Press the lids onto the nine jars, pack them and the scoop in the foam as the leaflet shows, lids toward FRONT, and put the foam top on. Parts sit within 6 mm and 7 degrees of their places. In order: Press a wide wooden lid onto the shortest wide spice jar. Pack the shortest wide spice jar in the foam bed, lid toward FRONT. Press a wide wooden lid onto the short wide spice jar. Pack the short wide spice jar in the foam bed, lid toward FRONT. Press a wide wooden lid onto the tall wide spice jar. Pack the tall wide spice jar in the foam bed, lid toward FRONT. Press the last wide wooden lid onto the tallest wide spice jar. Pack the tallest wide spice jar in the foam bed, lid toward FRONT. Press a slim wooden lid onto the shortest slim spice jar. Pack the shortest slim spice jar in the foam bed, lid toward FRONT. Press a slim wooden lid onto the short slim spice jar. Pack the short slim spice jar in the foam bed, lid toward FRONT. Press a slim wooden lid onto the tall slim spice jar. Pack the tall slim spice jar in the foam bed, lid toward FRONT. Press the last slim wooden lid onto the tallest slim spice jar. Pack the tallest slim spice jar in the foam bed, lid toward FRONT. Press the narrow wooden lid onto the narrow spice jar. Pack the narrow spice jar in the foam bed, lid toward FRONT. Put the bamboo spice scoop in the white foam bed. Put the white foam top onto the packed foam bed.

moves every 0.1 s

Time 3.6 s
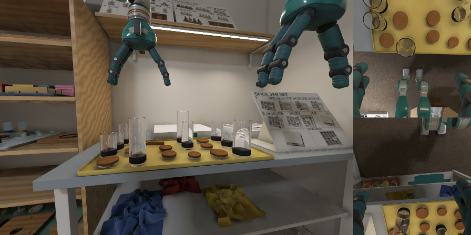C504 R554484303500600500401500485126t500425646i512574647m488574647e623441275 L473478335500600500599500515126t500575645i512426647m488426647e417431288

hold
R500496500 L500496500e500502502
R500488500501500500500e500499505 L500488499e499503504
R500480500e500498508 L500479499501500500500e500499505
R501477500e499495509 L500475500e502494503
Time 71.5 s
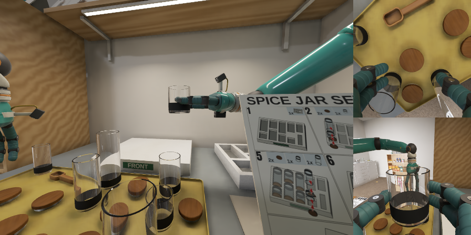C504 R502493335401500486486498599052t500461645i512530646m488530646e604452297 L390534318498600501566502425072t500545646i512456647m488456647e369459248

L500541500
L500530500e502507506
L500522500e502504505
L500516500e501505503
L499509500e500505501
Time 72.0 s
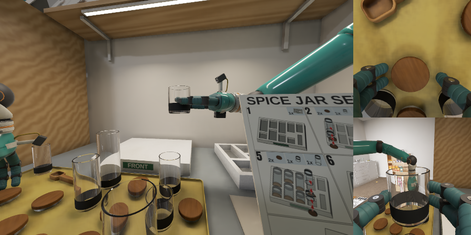C504 R502493335401500486486498599052t500461645i512530646m488530646e604452297 L390550318498600501566502425072t500545646i512456647m488456647e370464251

L500502500
hold
hold
Lt500496500i500504500m500504500
Lt500489500i500512500m500512500
Lt500488500
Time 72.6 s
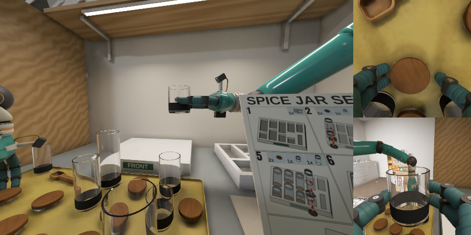C504 R502493335401500486486498599052t500461645i512530646m488530646e604452297 L390551318498600502566503425064t500541646i512460647m488459647e370465251

Lt500488500i500512500m500512500
Lt500493498i500505499m500505499
Lt500477493i500516496m500516496
Lt500463485i500527491m500528491
Lt500461483i500531490m500531490
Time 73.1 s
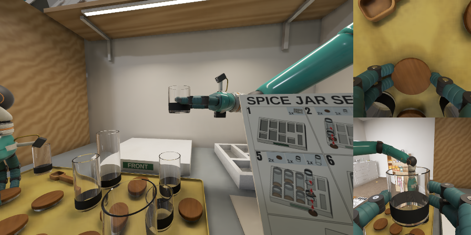C504 R502493335401500486486498599052t500461645i512530646m488530646e604452297 L390551318498600502566503425051t500534645i512466647m488465646e370465251

L500498500t500460483i500533489m500534489
L500487500
L502473501
L511461501
L523455501
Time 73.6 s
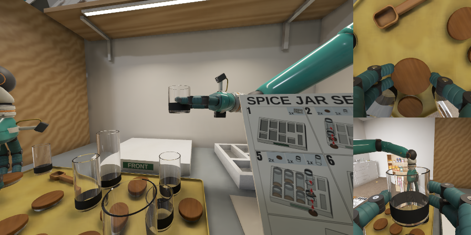C504 R502492335401500486486498599052t500461645i512530646m488530646e604452297 L394537319498600502566503425051t500534645i512466646m488465646e369461250

L537456502
L547462504
L551466504e514488523
L552465504500499500500e517487524
L553465504
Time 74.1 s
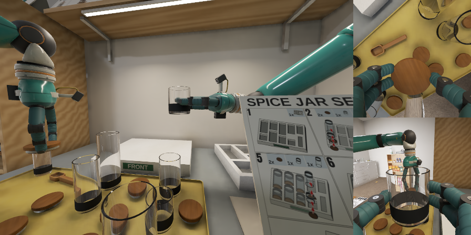C504 R502493335401499486486498599052t500461645i512530646m488530646e603452297 L420517321498600502567503426051t500534645i512466646m488465646e376455258

L552466504
L552465504
L552465505e531482526
L552465504499499499500
L551465504
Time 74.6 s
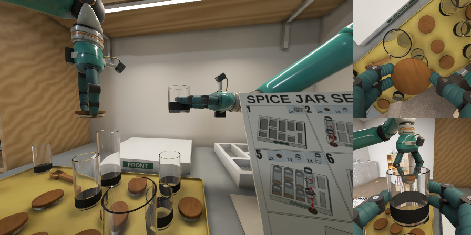C504 R502492335401500486486498599052t500461645i512530646m488530646e604452298 L449496323498600501567502426051t500534645i512466646m488465646e391446274

L552464505
L552466504500499500500
L552465504
L552465504e548478513
L551467504
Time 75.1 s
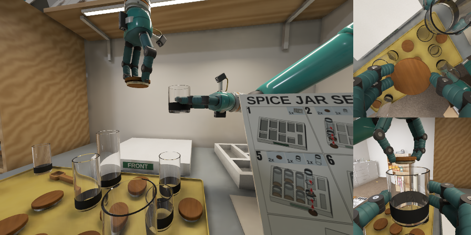C504 R502492335401499486486498599052t500461645i512530646m488530646e604452297 L478478326498600501568502427051t500534645i512466646m488465646e415436284

L550471504
L542483503500499500500
L531491502
L516497502
hold
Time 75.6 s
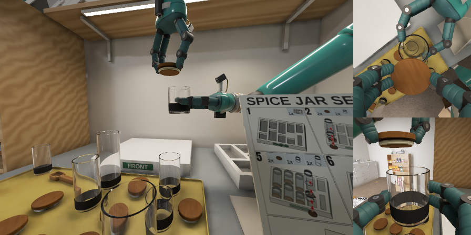C504 R502493335401499486486498599052t500461645i512530646m488530646e603452297 L495471327498600501569502427051t500534645i512466646m488465646e436432287

hold
hold
L507506506501500500500
L514512511502500499500
L515517511
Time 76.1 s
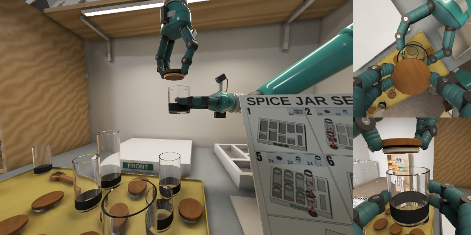C504 R502493335401500486486498599052t500461645i512530646m488530646e603452297 L498474331499600503569503427051t500534645i512466646m488465646e438433288

L511519509501500500500
L506516505
L502512502
L500512500
L500513500
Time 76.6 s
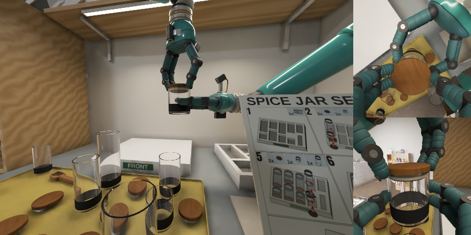C504 R502493335401500486486498599052t500461645i512530646m488530646e603452297 L501482333499600504569504427051t500534645i512466646m488465646e441437290

L500515500
L500517500500500500500
L499515500
Ri500466488m500468488 L499513500
hold
L499511500
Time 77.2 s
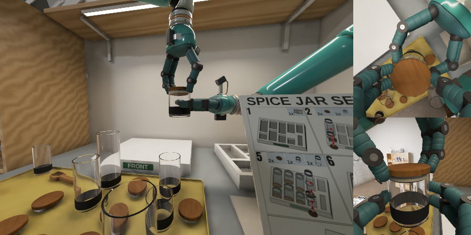C504 R502495335401500486486498599052t500461645i512530646m488530646e603453298 L501484333500600505569504427050t500533644i512466646m488465646e440438290

L499502500
L499494499
L499494499
L500496500
L500497500
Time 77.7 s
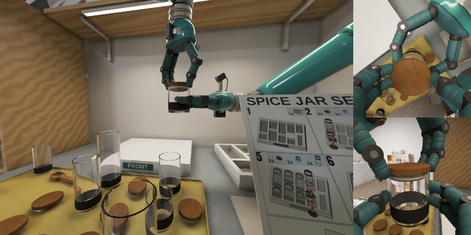C504 R502492335401499486486497599052t500461645i512530646m488530646e603452297 L501481333499600504569504428051t500533644i512466646m488465646e441437290

hold
hold
hold
hold
hold
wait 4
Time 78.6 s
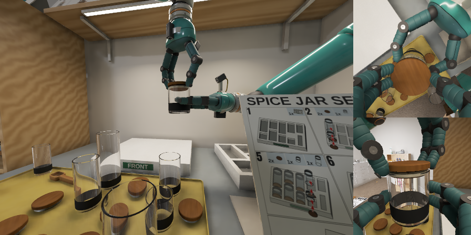C504 R502493335401499486486498599052t500461645i512530646m488530646e603452297 L501481333499600504569503427051t500534644i512466646m488465646e441437290

hold
hold
hold
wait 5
L500494500
L500487500
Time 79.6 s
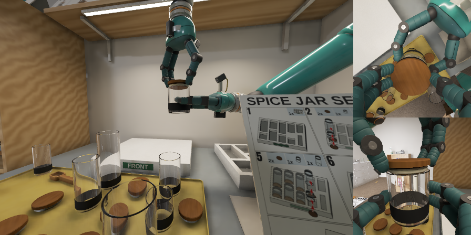C504 R502492335401499486486497599052t500461645i512530646m488530646e603452297 L501479333499600504569503427051t500534644i512466646m488465646e441436290

L500483500
L498483499
L488487498
L475497498
L460507496e460500496
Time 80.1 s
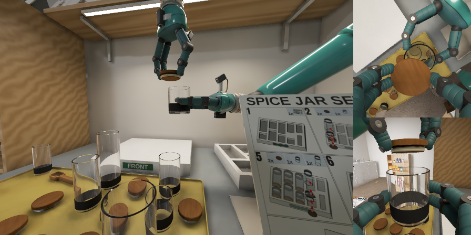C504 R502493335401499486486498599052t500461645i512530646m488530646e603452297 L495474332499600504569504427051t500534644i512466646m488465646e437434288

L450513495
R500499500499500501500 L447522494500500500500
R500500500499500502500 L449529495
L451533495
L451534495
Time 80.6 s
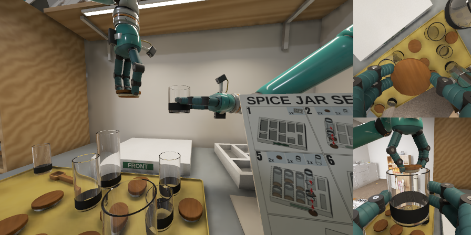C504 R502493335401498486486498599052t500461645i512530646m488530646e603453298 L465488329499600504569504427051t500534644i512466646m488465646e409440283

R500499500 L451533495500499501500e458515481
L451533495e461512478
L451534495
L452535495500500500500
L453537496
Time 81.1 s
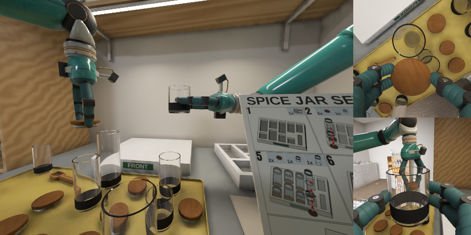C504 R502493335401498486486498599052t500461645i512530646m488530646e604453298 L438507326498600505569504428051t500534644i512466646m488465646e388449271

L455538496
L457540496501500500500
L458541496
L458541496
L458541496e486511482
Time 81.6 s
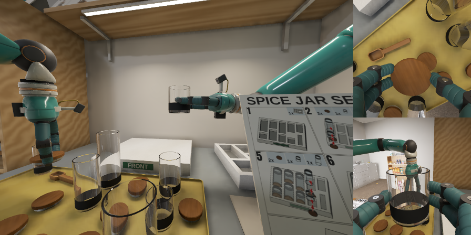C504 R502493335401498486486498599052t500461645i512530646m488530646e604453298 L416528323499600505569505428051t500534644i512466646m488465646e375458259

L458541496
L462539496
L474535497
L488528499
L497520500
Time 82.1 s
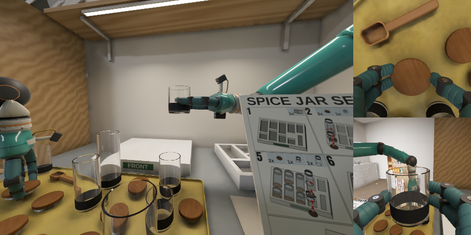C504 R502493335401498486486498599052t500461645i512530646m488530646e603453298 L400549321499600505569505428051t500534644i512466646m488465646e371465254

L500513500
L501507500
hold
L500500500
hold
Lt500469489i500525493m500526493
Lt500489498i500509499m500509499
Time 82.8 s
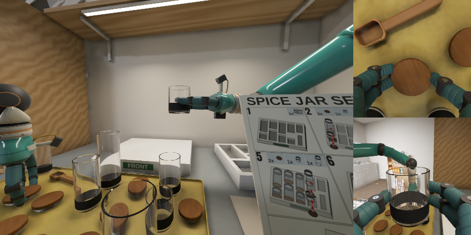C504 R502493335401498486486498599052t500461645i512530646m488530646e603453298 L400551321498600505569505428051t500534644i512466646m488465646e372466255

Lt500501500i500499500m500499500
Lt500502500i500498500m500498500
Lt500503500i500497500m500497500
Lt500503500i500497500m500497500
Lt500509501i500491500m500492500
Li500493500m500494500
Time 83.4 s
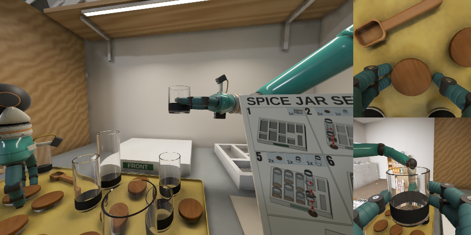C504 R502493335401498486486498599052t500461645i512530646m488530646e603453298 L400551321498600505569505428066t500542645i512459647m488458647e372466255

Lt500506501m500496500
hold
L500498500
L500488500
L499475499501498500500
L492461494500489500500
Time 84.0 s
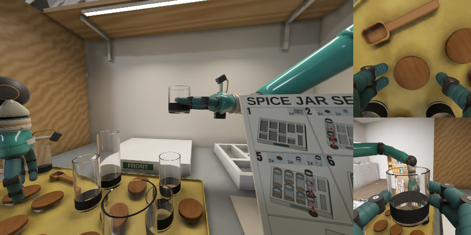C504 R502493335401498486486498599052t500461645i512530646m488530646e603453298 L400546321498600506570506429072t500545646i512456647m488456647e371464253

L484453489499479500500
L477450484499471500500e493476476
L473452481498465499500e493478473
L471455480498462499500e494482473
L469461479498461499500
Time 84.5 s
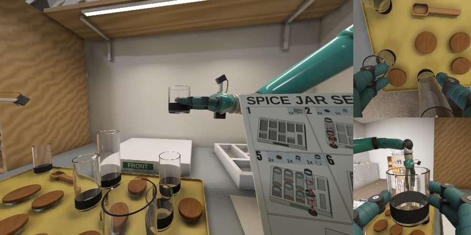C504 R502493335401498486486499599052t500461645i512530646m488530646e604453298 L387520312497600502597504478072t500545646i512456647m488456647e367452240

L469475479499461499500
L472492480499463498500
L478500485499471499500
L485501490500480500500
L492500495500489500500
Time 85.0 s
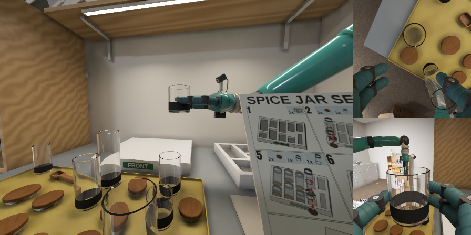C504 R502492335401498486486498599052t500461645i512530646m488530646e604452298 L375513303498600500594502534072t500545646i512456647m488456647e365450229

hold
hold
hold
L499511497499501500500
L498523495
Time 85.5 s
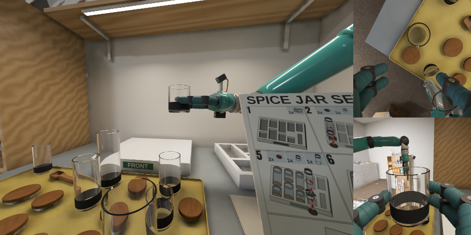C504 R502492335401498486486498599052t500461645i512530646m488530646e604452298 L373515302498600499592502539072t500545646i512456647m488456647e365450229

L499536496
L500546499
L500551500
L500550500
L500541499e501507511
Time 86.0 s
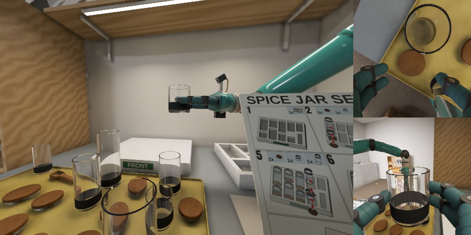C504 R502492335401498486486498599052t500461645i512530646m488530646e604452298 L373539301498600499592502539072t500545646i512456647m488456647e364456232

L500530499e501505509
L500521501
L500518500
L500508500
hold
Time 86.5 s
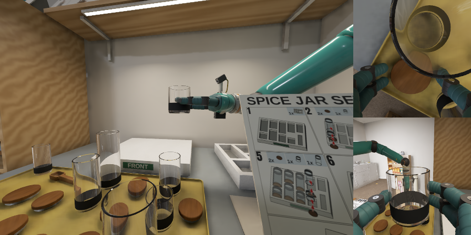C504 R502493335401498486486498599052t500461645i512530646m488530646e603453298 L373551301498600499592502539072t500545646i512456647m488456647e365459235

hold
L500500500
Lt500496500i500504500m500504500
Lt500489500i500512500m500512500
Lt500489500m500512500
Lt500488500i500512500m500512500
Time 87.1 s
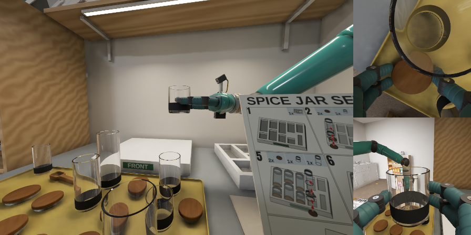C504 R502493335401498486486498599052t500461645i512530646m488530646e603453298 L373551301498600499592502539055t500537646i512465647m488465647e365459235

Lt500493498i500505499m500505499
Lt500477493i500516496m500516496
Lt500463486i500527492m500527492
Lt500460483i500531490m500531490
L500498500t500459483i500533489m500533489
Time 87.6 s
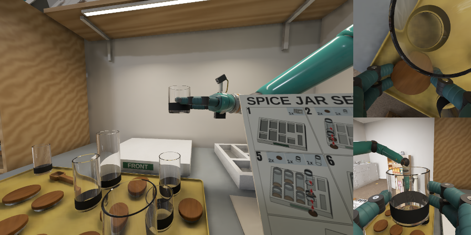C504 R502493335401498486486498599052t500461645i512530646m488530646e603453298 L373551301498600499592502539051t500534645i512466646m488466646e365459235

L500487500t500460483
L500473500m500534489
L501457500
L503445501
L505441501
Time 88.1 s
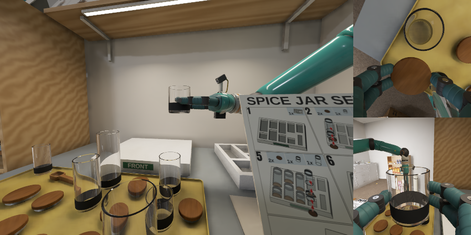C504 R502493335401498486486498599052t500461645i512530646m488530646e603453298 L374530301498600499592502539051t500534645i512466646m488466646e364454231

L510441501
L520444503
L531451506
L544464508e506492518
L554476509e508493525
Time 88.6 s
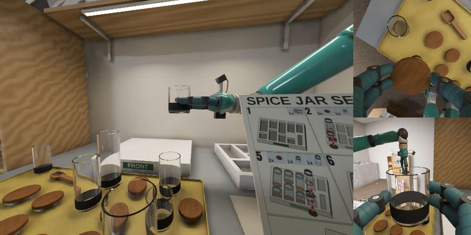C504 R502493335401498486486498599052t500461645i512530646m488530646e603453298 L390504304498600499592502539051t500534645i512466646m488466646e366449233

L558481510e511495532
L558482510e514494535
L558481510e517492536
L557481510e520491536
L558481510
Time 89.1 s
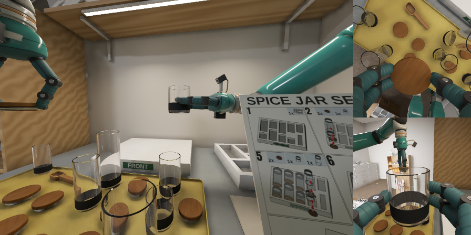C504 R502493335401498486486498599052t500461645i512530646m488530646e603453298 L419495309498600499592502539051t500534645i512466646m488466646e375445252

L558481510
L557481510
L557481510e536487534
L557481510e541485532
L557481510e544485529
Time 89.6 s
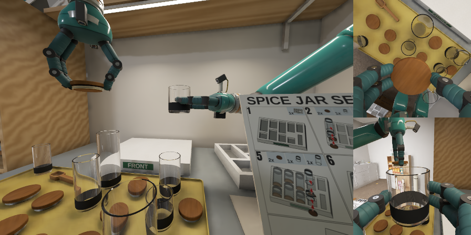C504 R502493335401498486486498599052t500461645i512530646m488530646e604453298 L454483316498600499592503539051t500534645i512466646m488466646e394438272

L557481510
L557481509
L558482509
L557482510
L557485510
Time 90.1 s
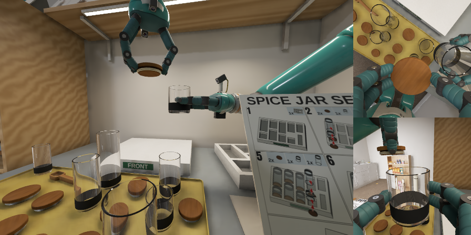C504 R502493335401498486486498599052t500461645i512530646m488530646e603453298 L486473322498600499592503539051t500534645i512466646m488466646e422432285

L554490510
L544494508
L531498505
L515499502
L504500501
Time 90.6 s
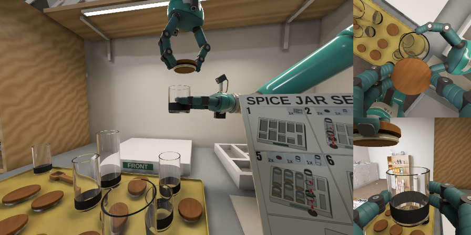C504 R502493335401498486486498599052t500461645i512530646m488530646e603453298 L504471325498600499592503539051t500534645i512466646m488466646e444431287

hold
hold
L496505509
L493512518500500501500
L493518520
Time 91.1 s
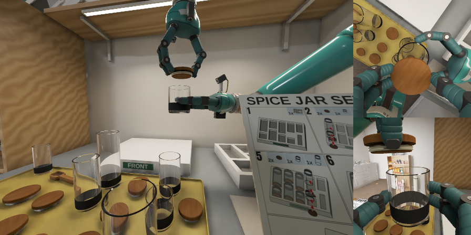C504 R502493335401498486486498599052t500461645i512530646m488530646e604453298 L502474330497600499592503539051t500534645i512466646m488466646e444433288

L495519516500501501500
L497516509
L499513503501500501500
L500512500
L500513499
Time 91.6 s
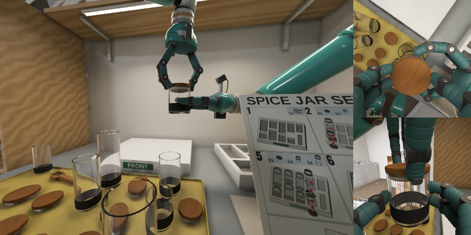C504 R502493335401498486486498599052t500461645i512530646m488530646e604453298 L501482333496600500592504538051t500534645i512466646m488466646e444437290

L499515500
L499517500t500461484
L500515499e498502501
Le499502501
hold
